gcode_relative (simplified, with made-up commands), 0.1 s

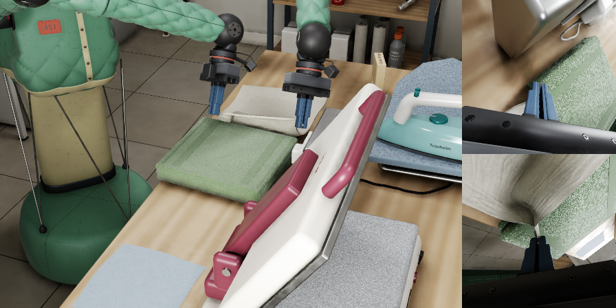R 686 270 88, 42 -37 -83, 90 27 33, 3. L 841 441 88, 40 -35 -84, -15 -94 32, 3. Camera 2087 -275 957, -77 32 -56, 40 92 -2

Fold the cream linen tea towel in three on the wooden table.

T1 G91 G1 X-6.2 Y5.1 Z5.8 A-1.5 B-1.8 C0.6 S0.0
T2 G91 G1 X-6.3 Y4.9 Z6.2 A-1.1 B-1.9 C-0.4 S0.0
